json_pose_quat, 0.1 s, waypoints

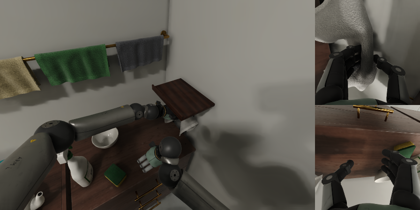R 429 -17 89, 30 30 -90, -54 84 10, 69, tips 0 -44 145, 23 43 146, 0 43 146, -23 43 147. L 663 -222 165, 41 -78 -47, 16 -44 88, 23, tips 0 21 144, 23 -20 146, 0 -19 146, -23 -19 146. Base. Head -8 42. Camera 138 -12 706, 73 -10 -67, -14 -99 0
{"right": {"position": [0.429, -0.017, 0.089], "rotation": [0.190, -0.265, 0.939, 0.107], "gripper": 0.069, "thumb": [0.000, -0.044, 0.145], "index": [0.023, 0.043, 0.146], "middle": [0.000, 0.043, 0.146], "ring": [-0.023, 0.043, 0.147]}, "left": {"position": [0.663, -0.222, 0.165], "rotation": [0.496, 0.838, 0.178, 0.138], "gripper": 0.023, "thumb": [0.000, 0.021, 0.144], "index": [0.023, -0.020, 0.146], "middle": [0.000, -0.019, 0.146], "ring": [-0.023, -0.019, 0.146]}, "base": [0.000, 0.000, 0.000], "head": [-0.140, 0.732]}

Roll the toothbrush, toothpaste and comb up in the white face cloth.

{"right": {"gripper": 0.070, "middle": [0.000, 0.042, 0.146], "ring": [-0.023, 0.042, 0.147]}, "left": {"position": [0.662, -0.221, 0.155], "rotation": [0.493, 0.840, 0.179, 0.138], "gripper": 0.008, "thumb": [0.000, 0.019, 0.143], "index": [0.023, -0.018, 0.145], "middle": [0.000, -0.017, 0.146], "ring": [-0.023, -0.017, 0.146]}}
